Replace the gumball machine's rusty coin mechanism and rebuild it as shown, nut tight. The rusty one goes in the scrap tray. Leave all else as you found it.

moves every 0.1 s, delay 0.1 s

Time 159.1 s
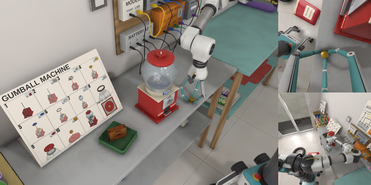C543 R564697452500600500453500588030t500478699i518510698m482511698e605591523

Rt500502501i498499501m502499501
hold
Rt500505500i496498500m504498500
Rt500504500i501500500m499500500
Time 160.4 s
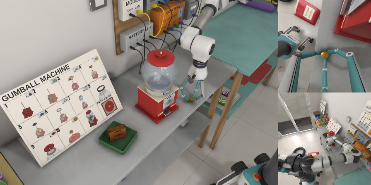C543 R564697452500600500453500588023t500483698i516509699m485509699e605591524

R501477499500499500500
R501463499500496500500
R500455499500492500500
R498446498500487500500
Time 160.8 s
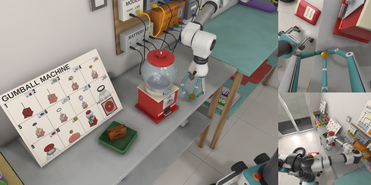C543 R564688452500600500451500587023t500483698i516509699m485509699e607588526

R498440498500484499500e507487506
R498436498500483499500e506486505
R497434498500483500500e504486503
R497434498501483500500
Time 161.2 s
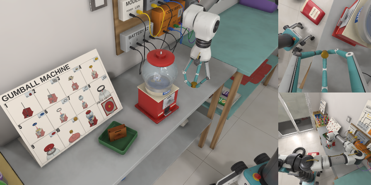C543 R563670452500600499437500577023t500483698i516509699m485509699e609585527

R497434498501483500500
R496435498501482499500
R494435498500482500500t500508498i485493495m514493495
R490436497500482500500
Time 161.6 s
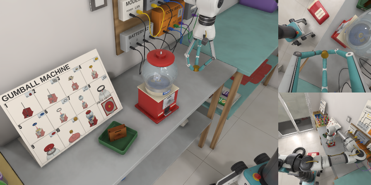C543 R561643451500600500420500559023t500483698i516509699m485509699e608579526

R484438495500483500500
R473445491501483500500e478480480
R463452488501483500500
R454460487501483500500
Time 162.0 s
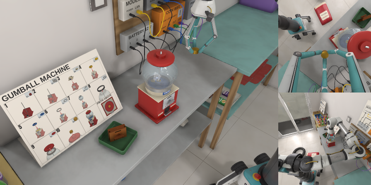C543 R553622449500600499408500540023t500483698i515509699m485509699e600572519

R450466486500483500500
R448470486500483501500
R449472486501483501500
R455475487501485501500
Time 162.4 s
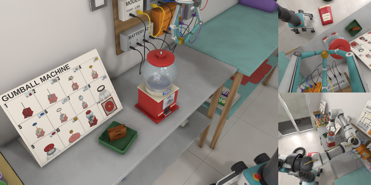C543 R537611445501600499402501522023t500483698i515509699m485509699e591568509

R463480489501488501500
R477492493500492501500
R489503497
R498507499
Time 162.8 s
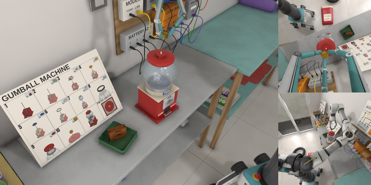C543 R522605441501600500400501506023t500483698i515509699m485509699e584563497

R501504500500500502500
Re502498503
R502498499
hold
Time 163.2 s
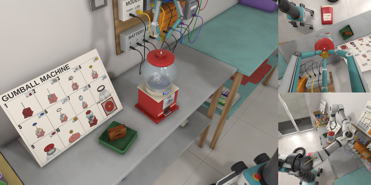C543 R521607441500600500400500505023t500483698i515509699m485509699e584564497

R502498499500500500500
R501500499
R502507499
R502516499m515494495
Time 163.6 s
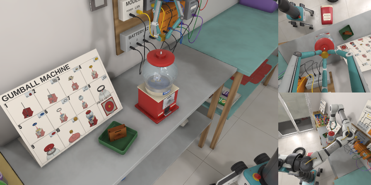C543 R521607441500600500400500505023t500483698i515509699m485509699e584563497

R503523499
R503525499
R503520498
R503515499
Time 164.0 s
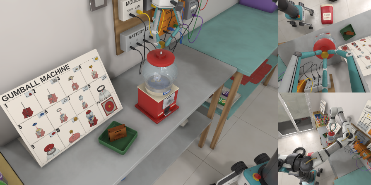C543 R521616441500600500400500505023t500483698i516509699m485510699e584566499

R502509499500500500500
R502507499
R502507499
R502506499
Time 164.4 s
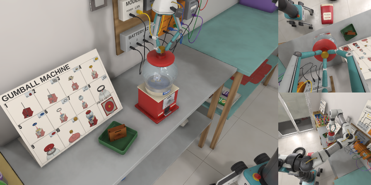C543 R521620441500600500400500505023t500483698i516509699m485510699e585568500

R501503499
R501500499
hold
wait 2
R502499499500522500500
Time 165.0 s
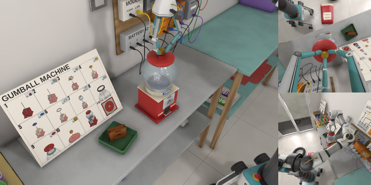C543 R521621441500600500400500505022t500483698i515509699m485510699e585569500

R502499499500545500500
R501499499500560500500i484494495m514492495
R501499499500563500500e500499500
R501499499500564500500
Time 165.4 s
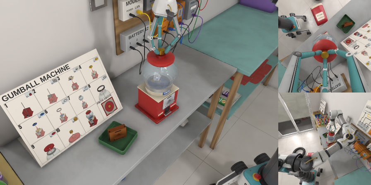C543 R521622441500600500412500547022t500483698i516509699m485510699e585569500

R501499499500564500500
R502499500500565500500
R502499500500565500500e501498501
R502499500500564500500
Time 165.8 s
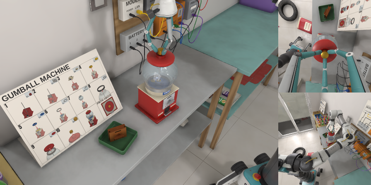C543 R521622441500600500473500596022t500483699i516509699m485510699e585569500

R502499500500564500500
R502499500500564500500
R502499500500565500500
R502499500500564500500e500498500
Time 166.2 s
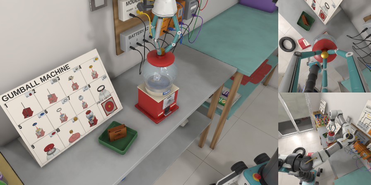C543 R521622441500600500551500586022t500483699i516509699m485509699e585568500

R502499500500564500500
R502498500500564500500
R502498500500565500500
R502499500500565500500
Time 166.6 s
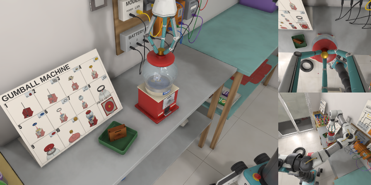C543 R521622441500600500599500513022t500482699i515509699m485509699e585567501

R503499499500564500500e500499500
R503498499500564500500
R502498499500564500500
R502499499500564500500
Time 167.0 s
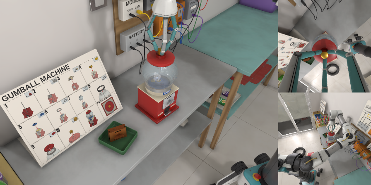C543 R521622441500600500584500445022t500482699i515509699m485509699e585567501

R503498499500564500500e500499500
R503498499500564500500
R502498499500565500500
R502498499500565500500e501498500
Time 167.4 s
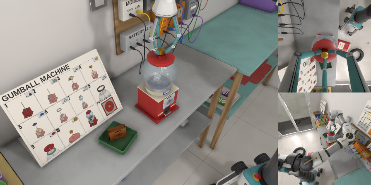C543 R521622441500600500518500402022t500483699i515509699m484509699e585566501

R502498499500561500500
R502498499500542500500
hold
hold
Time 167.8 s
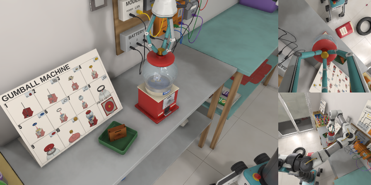C543 R521622441500600500448501415022t500483699i515509699m485509699e585566500

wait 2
Rt500504499i492497498m507496498
Rt500501500i500500501m500500501
Rt500499500i501500500m499501500
Rt500498500i501501500m499501500
Rt500498500i501501499m499501499
Rt500497500i502501500m498501500
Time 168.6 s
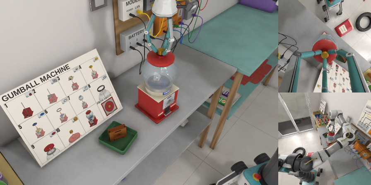C543 R521622441500600500444500417027t500480699i517510699m482511700e585566500

Rt500494500i506503500m495503500
hold
Rt500496500i504502500
hold
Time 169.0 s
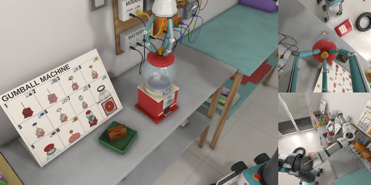C543 R521622441500600500444501417039t500475699i522513700m478513700e585566500

hold
hold
R502499500500478500500
R502499500500455500500
R502499499500440500500
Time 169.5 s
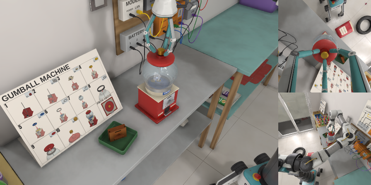C543 R522622441501600500457501410040t500473699i523513700m477514700e585566500

R502498499500437500500e500502501
R502498499500436500500
R502498499500436500500
R502499499500435500500
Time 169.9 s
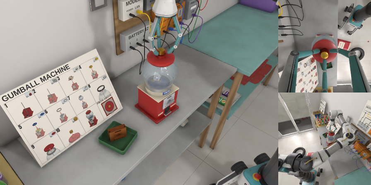C543 R522621441500600500543500410040t500473699i523513700m477514700e585567500

R501499499500435500500e500501500
R501498499500435500500
R501498499500436500500
R502498499500436500500
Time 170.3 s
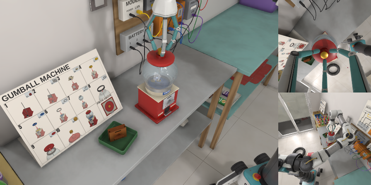C543 R521621441501600500595500470040t500473699i523513700m477514700e585567500

R502499499500436500500
R502499500500436500500
R502498500500436500500e501502502
R502499500500435500500
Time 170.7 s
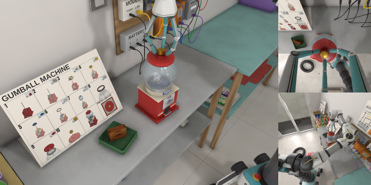C543 R522622441501600500592499539040t500473699i523513700m477514700e585568500

R501499499500435500500
R501499499500436500500
R501498499499436500500e501500501
R502498499499436500500
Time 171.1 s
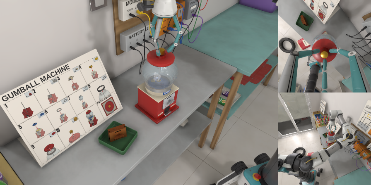C543 R521622441501600500525499597040t500473699i523513700m477514700e585568500

R502498499500435500500
R502499499500435500500
R501499499500436500500
R502499499500436500500
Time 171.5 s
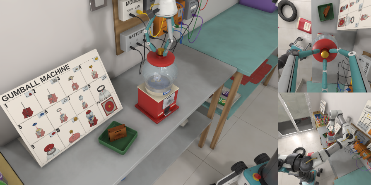C543 R522622441501600500456500590040t500473699i523513700m477514700e585568500

R502498499500436500500
R502498499500435500500e501499501
R501498499500435500500t500502501i498498500m503498500
R501498499500436500500t500507501i493496500m507495500
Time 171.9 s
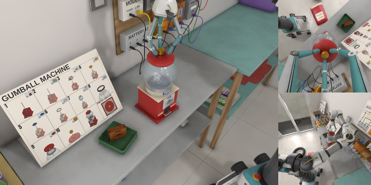C543 R521622441500600500402500520039t500474699i522513700m478513700e585569500

R502499499500440500500t500511500i490494500m509494500
R502499499500458500500t500509497i489494496m511493496
R502499499500479500500t500518493i476486490m525486490
Rt500528488i463477480m539480480
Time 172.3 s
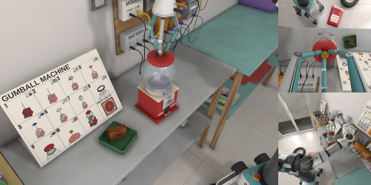C543 R521622441500600500406500466023t500483699i515510699m483508699e585569500

R502498499500503500500t500530487i460475478m542479478
R502497499500523500500m542481478
R502497499500544500500t500525490i464477482m539485482
R502497499500558500500t500518494i472482487m531490488
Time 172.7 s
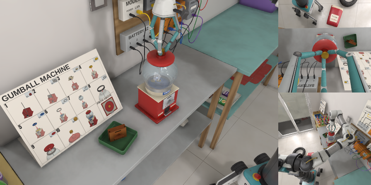C543 R522622441500600500402500479020t500485697i515509699m484505698e585570500

R502497499500563500500e501498501
R502497499500564500500m531490487
R501497499500564500500t500521492i467483485m532488486
R501497499500564500500t500519493i468485486m529488487
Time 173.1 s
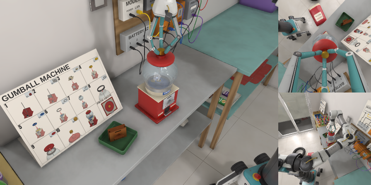C543 R522622441500600500416500554021t500484698i517507699m486508699e585569500

R501497499500564500500i467486486m528487488
R501497499500564500500t500522491i463484483m532485485e501496500
R501497500500564500500t500526490i460482480m536483482
R501497500500564500500t500529488i456480477m540481479
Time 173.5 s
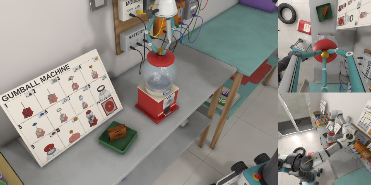C543 R522622441500600500490500600021t500484698i517507699m486507699e585568500

R502497500501565500500
R502497501501565500500t500528488
R502497501500564500500i457480478
R502497501500564500500
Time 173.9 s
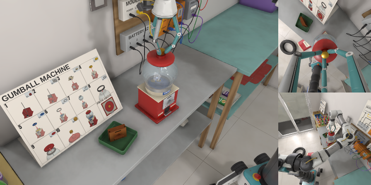C543 R521622440500600500558500582020t500485697i517508699m486507698e585568500

R503497501500564500500e501498501
R503497501500565500500i456480477m541483479
R503496501500564500500
R504496501500564500500
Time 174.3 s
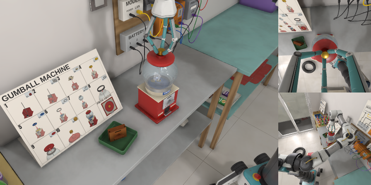C543 R521622441500600500599500515020t500484697i516508699m485507698e585567500

R504496501500564500500
R504496500500565500500e501496500
R504496500500564500500e501496500
R504496500501564500500
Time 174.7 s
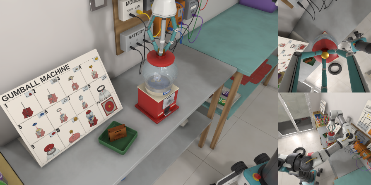C543 R521622441500600500579500439020t500485697i516508699m485507698e585567501

R504496499500564500500
R504496499500564500500
R504496499500564500500t500527489m542484478
R504496498500564500500
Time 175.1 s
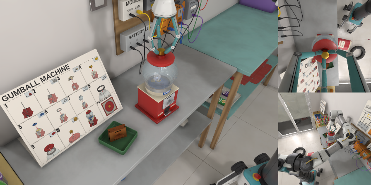C543 R521622441500600500501500400020t500485697i516509699m485507698e586566501

R504496498501561500500t500520493i466484485m533487486e500497499
R504496498501542500500t500507498i488495496m512496496
R503497498t500499500i501500500m499500500
R503497498500506500500t500499500i501501500m499500500
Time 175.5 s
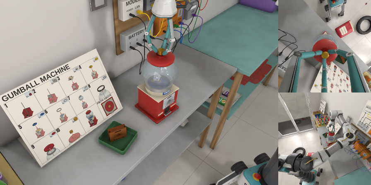C543 R521622441500600500447500415023t500483698i517509699m483508699e586565501

Rt500499500i501501500m499500500
Rt500499500i502501500m500501500
Rt500495500i505503500m496504499
Rt500492500i505503500m495505499
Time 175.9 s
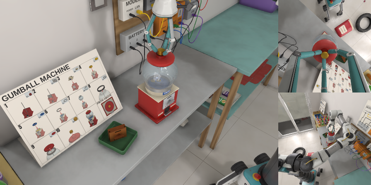C543 R522622441500600500446500416028t500481698i519510699m481509700e586565500

Rt500493501m496505500
Rt500497501m498502500
Rm500500501
hold
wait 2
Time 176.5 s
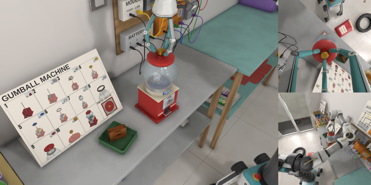C543 R522622441500600500446500416040t500474699i523513699m477513700e586565500

R501499499500477500500
R501499499500455500500t500499501
R501499499500440500500
R502498499500437500500
